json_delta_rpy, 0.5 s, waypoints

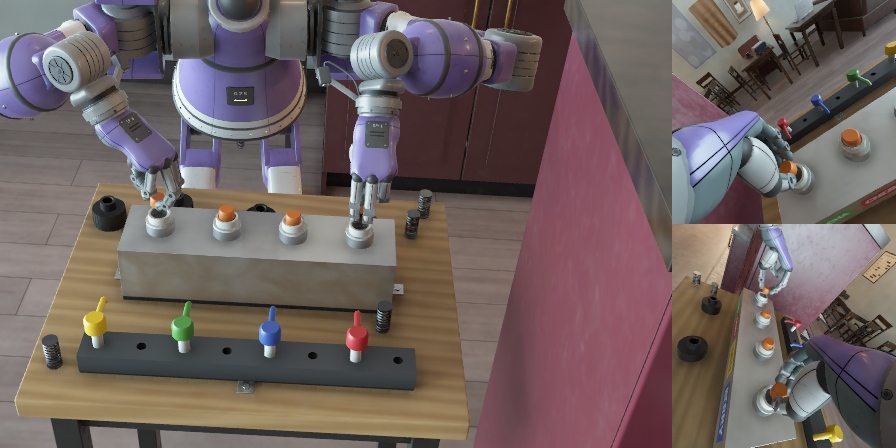R 493 -127 981, 1 1 -100, 59 81 1, 15, tips 15 33 124, 24 64 125, 7 61 125, -10 42 56. L 527 174 981, 0 0 -100, -99 11 0, 16, tips 15 -32 124, 24 -62 125, 6 -62 125, -10 -43 56. Base. Camera 1559 -3 1789, -77 11 -63, 9 99 5

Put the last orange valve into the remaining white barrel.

{"right": {"position": {"x": 0.1, "y": -0.3, "z": -17.4}, "grip": 0.00, "thumb": {"thumb_x": 0.7, "thumb_y": 9.7, "thumb_z": -2.7}, "index": {"index_x": -0.9, "index_y": -5.8, "index_z": -2.0}, "middle": {"middle_x": -0.1, "middle_y": -3.3, "middle_z": -1.0}, "ring": {"ring_x": 0.0, "ring_y": 0.0, "ring_z": -0.1}}, "left": {"position": {"x": 0.4, "y": 0.1, "z": -16.6}, "rotation": {"roll": -0.1, "pitch": 0.0, "yaw": 0.0}, "grip": 0.01, "thumb": {"thumb_x": 0.1, "thumb_y": -9.6, "thumb_z": -2.8}, "index": {"index_x": -1.0, "index_y": 3.2, "index_z": -0.6}, "middle": {"middle_x": -0.1, "middle_y": 6.0, "middle_z": -2.2}, "ring": {"ring_x": 0.0, "ring_y": 0.4, "ring_z": 0.1}}, "base": {"forward": -0.1, "left": 0.1, "turn_left": 0.0}}
